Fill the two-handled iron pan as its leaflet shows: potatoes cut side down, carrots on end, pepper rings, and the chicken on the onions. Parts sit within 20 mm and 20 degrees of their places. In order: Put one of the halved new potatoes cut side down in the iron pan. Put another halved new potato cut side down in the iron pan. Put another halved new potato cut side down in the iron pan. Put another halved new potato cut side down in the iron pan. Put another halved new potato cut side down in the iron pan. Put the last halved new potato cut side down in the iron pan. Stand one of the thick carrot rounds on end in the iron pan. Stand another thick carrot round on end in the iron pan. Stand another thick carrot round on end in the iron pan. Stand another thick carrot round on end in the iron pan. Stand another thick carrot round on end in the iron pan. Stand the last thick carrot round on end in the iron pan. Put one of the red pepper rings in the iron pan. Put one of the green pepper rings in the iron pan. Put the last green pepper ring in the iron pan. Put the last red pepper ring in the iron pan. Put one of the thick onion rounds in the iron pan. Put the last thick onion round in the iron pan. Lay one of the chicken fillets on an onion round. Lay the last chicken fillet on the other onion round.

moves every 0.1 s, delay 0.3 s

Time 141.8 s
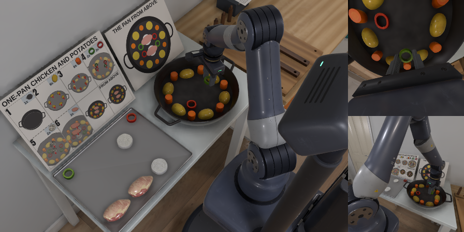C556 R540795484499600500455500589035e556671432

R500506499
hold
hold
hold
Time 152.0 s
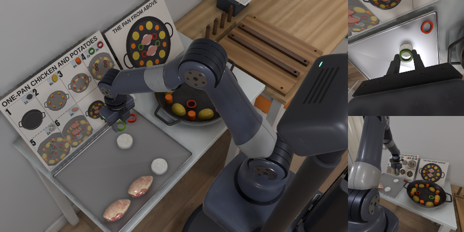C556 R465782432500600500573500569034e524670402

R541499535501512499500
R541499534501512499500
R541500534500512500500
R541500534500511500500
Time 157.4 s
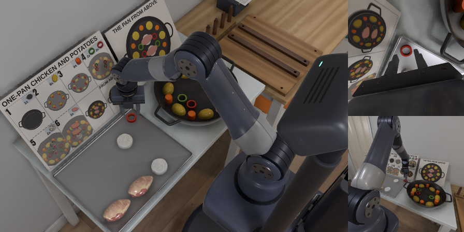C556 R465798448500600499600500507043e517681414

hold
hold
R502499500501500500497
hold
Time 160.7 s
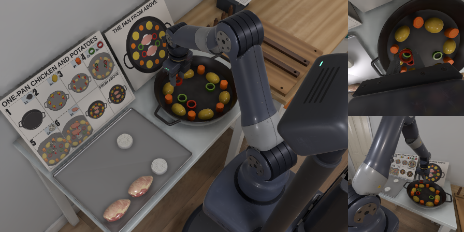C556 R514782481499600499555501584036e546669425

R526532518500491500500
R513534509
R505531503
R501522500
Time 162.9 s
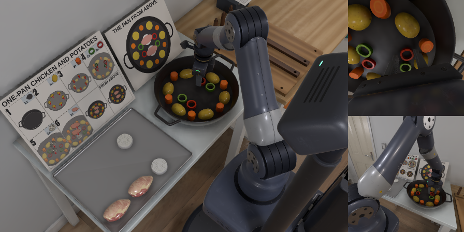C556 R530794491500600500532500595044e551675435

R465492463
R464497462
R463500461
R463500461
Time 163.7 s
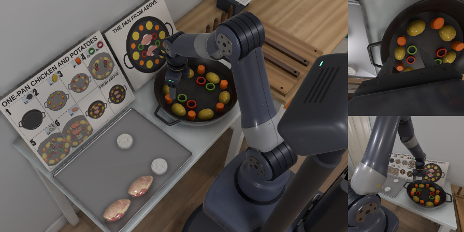C556 R500784462500600500532500595071e540667415

R463500461
R463500462
R463501462499500500500
R464502462
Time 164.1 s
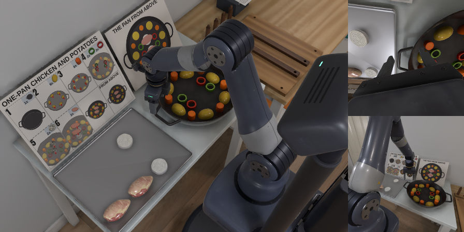C556 R485784447500600501532499595071e532667408

R466506464
R470510468
R480513479
R490512489
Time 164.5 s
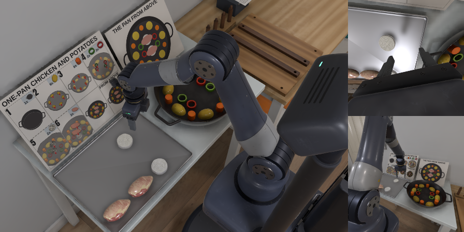C556 R466785428501600500532500595071e523670401

R497507496
hold
hold
R502499501
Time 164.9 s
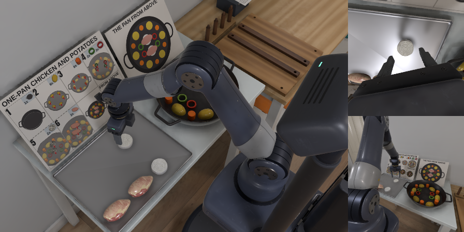C556 R460790422501600500532500595071e518674399

hold
hold
hold
R502499501
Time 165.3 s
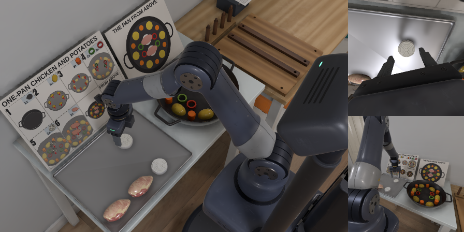C556 R460790422500600500532500595071e518674400

hold
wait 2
R501508500
R501516500
R501522500
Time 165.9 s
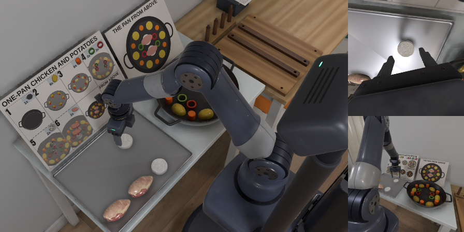C556 R460791423500600500532500595071e518674400

R501524500
R501519500
R501511500
R501504500
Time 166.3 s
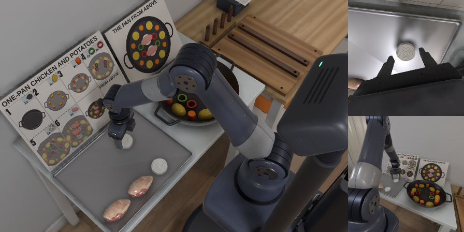C556 R461801423500600500532500595071e513678401

hold
R501499500500500500497
hold
R501499500500500500497
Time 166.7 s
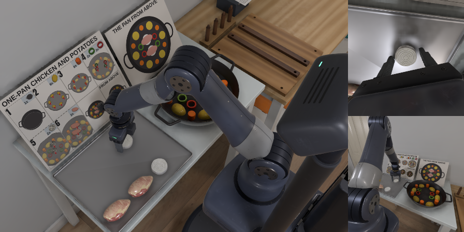C556 R460803423500600500532500595071e512680402

hold
R501499500500500501497
hold
R501499500500500500497
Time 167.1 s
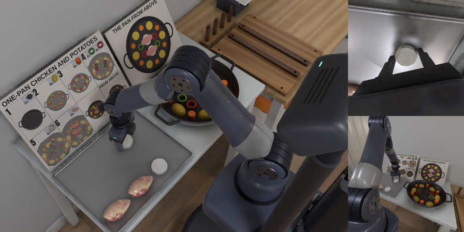C556 R460802423500600500532500595062e512680402

hold
R501500500500500500497
hold
R501500500500500500497
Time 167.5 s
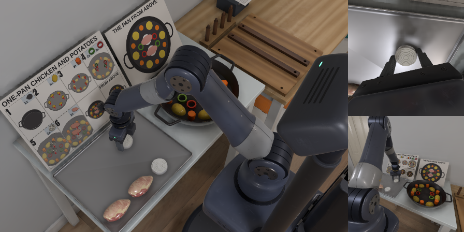C556 R460802423500600500532500595059e512680402

hold
R501498500500500500497
R501490500500500500497
R501480500500500500497
R502471500
R502467500500500500497
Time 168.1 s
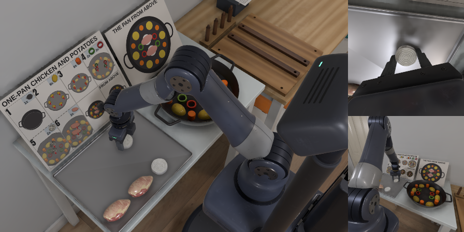C556 R460801423500600500532500595055e513679402

R501478500
hold
hold
R501499501
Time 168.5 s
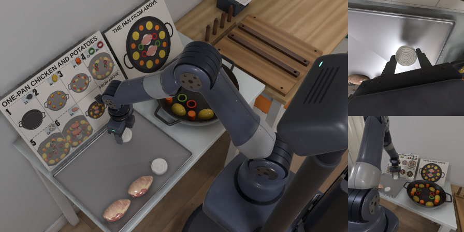C556 R461789423500600500532500595055e518673399

R502497501
R505492503
R511486507500498501500
R524484516500496501500
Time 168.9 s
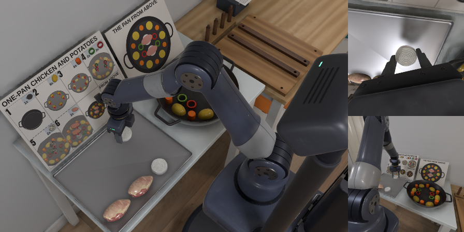C556 R461789423500600500532500595055e518673400

R536486524500495500500
R542491529500494500500
R543495530500493500500
R544498529500493499500
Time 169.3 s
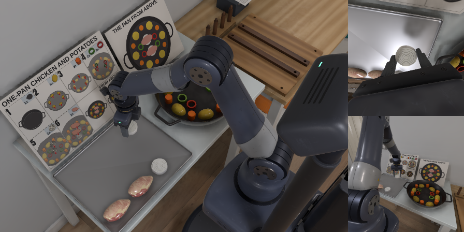C556 R470783429500600500527500596055e527668401

R543499529501493499500
R543499530501492500500
R544499530500493500500
R544500530500493500500
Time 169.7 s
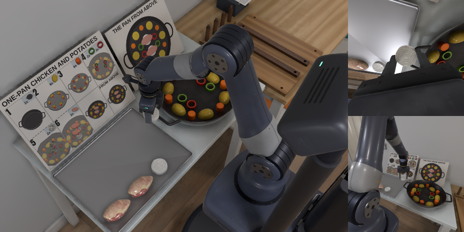C556 R489782442500600500516500599055e537664405

R543500529501493499500
R543500529501493499500
R543500529500493500500
R542504529500493500500
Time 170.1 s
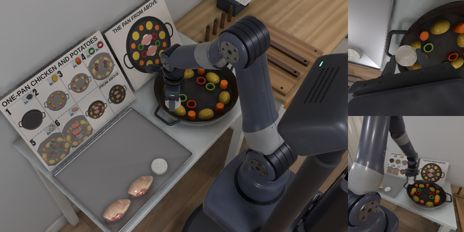C556 R508782455499600500505500600055e546662410

R541510528501494499500
R534522523501496499500
R523532516
R512534509
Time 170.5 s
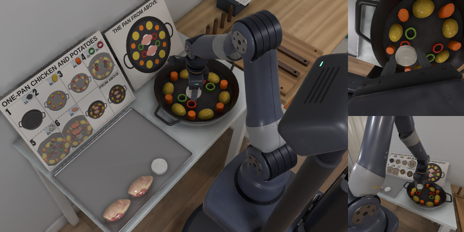C556 R526785467499600500495500600055e553663417

R504531503
R501522500
R500512499500499500507
R500505499
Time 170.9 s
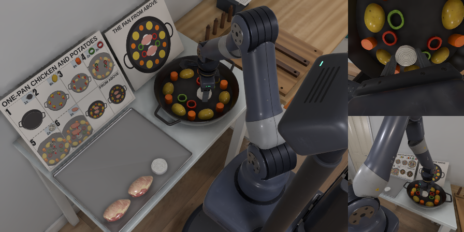C556 R533799472500600500493500600055e552670428

hold
hold
hold
hold
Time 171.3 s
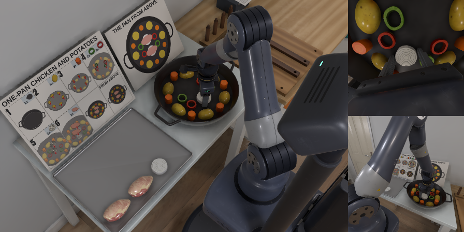C556 R533802472500600500493500600062e551672430

hold
hold
R500500499
hold
R500500499
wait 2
R500490499
R500479498
R497466493
R493460485500500500508
R486468472
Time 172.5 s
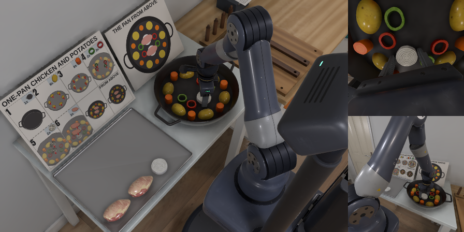C556 R533798471500600500493500600062e552669427

R480481461
R476491455
R475497454
R476500454
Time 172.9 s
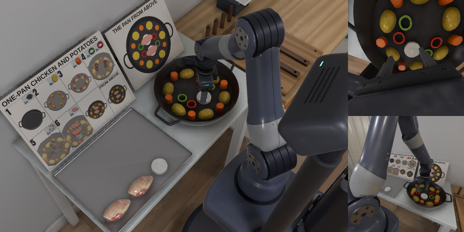C556 R526785460500600500492500600070e553661413

R475500453
R476500454
R476500454
R475500454
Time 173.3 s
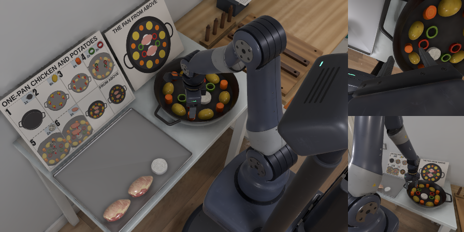C556 R517784442500600500493500600070e550658402

R475500454
R476502454
R476504454
R477507457
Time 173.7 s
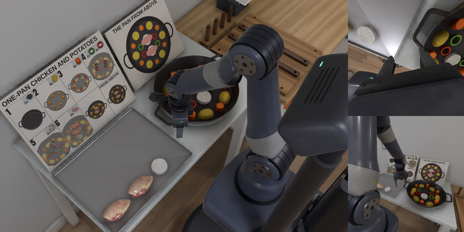C556 R504784420500600501493499600070e547657393

R479511462
R486513475
R493513487
hold
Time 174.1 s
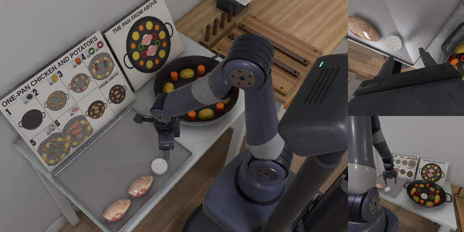C556 R494787401500600501492499600070e540658387

R500502499
hold
hold
hold
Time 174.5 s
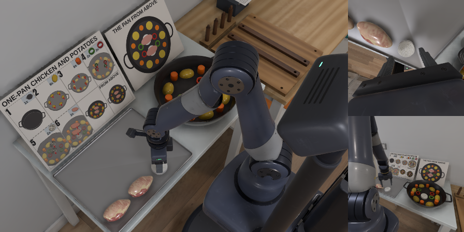C556 R492790398500600500492500600070e536660387

hold
R500500501
R501500502
hold
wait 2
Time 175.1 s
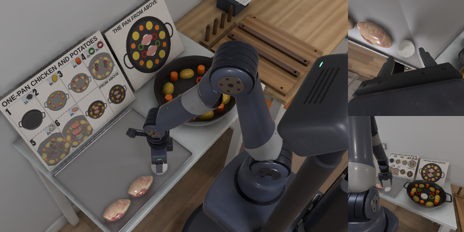C556 R492790398500600500493500600070e536660387

R500507500
R500516500
R500522500
R500523500500501500500
R501518500
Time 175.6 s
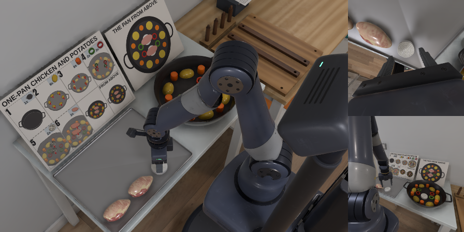C556 R492793398500600500493500600070e533662388

R501511500
hold
hold
hold
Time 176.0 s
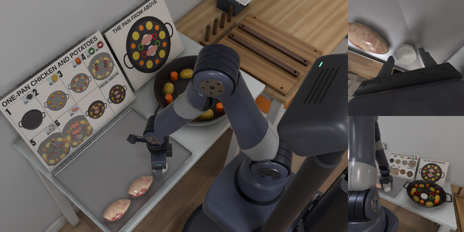C556 R492802398500600500493500600070e526666389

R501500501500500500497
hold
hold
hold
hold
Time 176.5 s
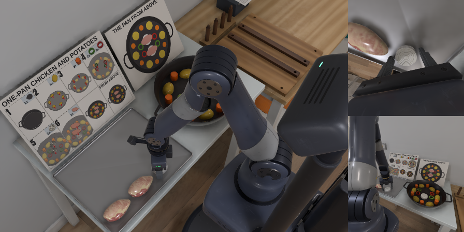C556 R492802398500600500493500600070e525666390

R501499500500500500497
hold
R501500500500500500497
hold
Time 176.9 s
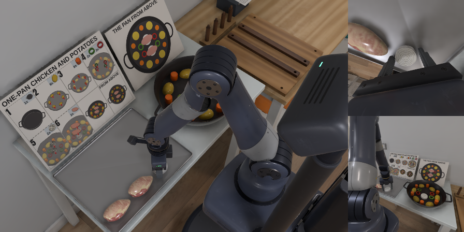C556 R492802398500600500493500600064e525666390

R500499500500500500497
hold
R501500500500500500497
hold
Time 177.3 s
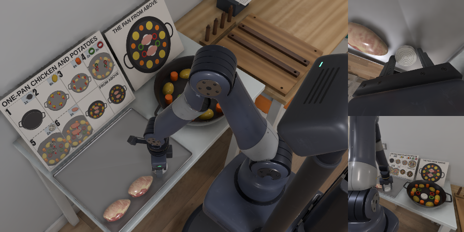C556 R492802398500600500493500600059e525666389

R501500501500500500497
hold
R501499500500500501497
R501494500500500501497
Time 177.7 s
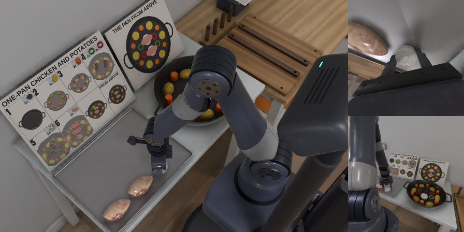C556 R492802398500600500493500600055e525666389

R501485500500500500497
R501476500
R501468500500500500497
R501472500
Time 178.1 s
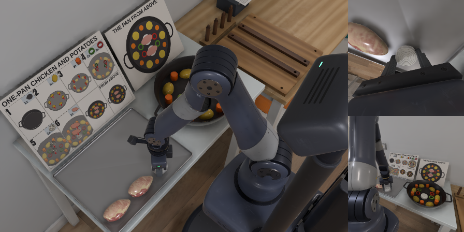C556 R492799398500600500493500600054e528664389

R501487500
R500497501
hold
hold
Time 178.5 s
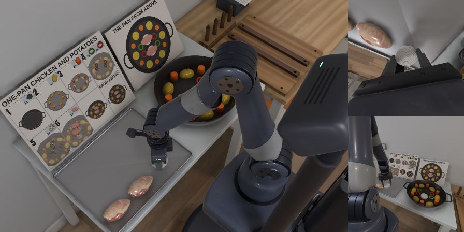C556 R492789398500600500493500600054e537660387

R502492505
R505486513500499500500
R510485528
R513487543500498500500
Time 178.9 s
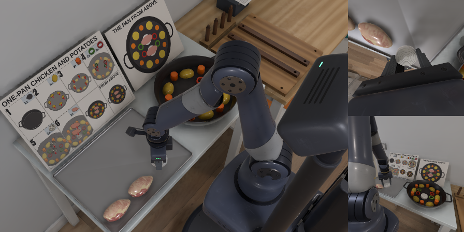C556 R492788399500600500493500600054e538659387

R515492549500498500500
R516496551500498500500
R516499551500497500500
R516500552501497500500
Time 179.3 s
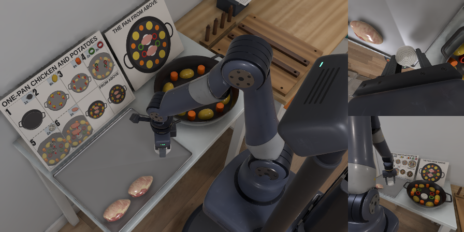C556 R497783415500600500491500600054e544657392

R516500551501498499500
R516500551501498499500
R516500551501497500500
R517500551501497500500
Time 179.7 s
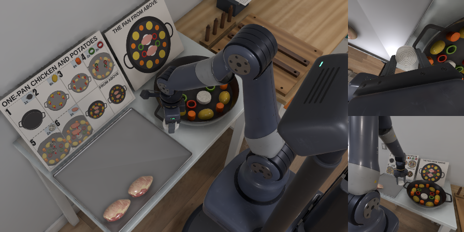C556 R503782434500600499488501599054e546659401

R516500551501497499500
R516501551
R516504551501498500500
R515509548500498500500
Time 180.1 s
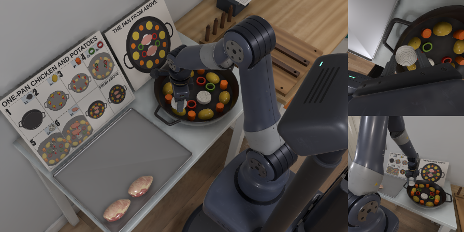C556 R510782456500600500484500599054e547663412

R512521541500498500500
R509532530
R505535515
R502532505
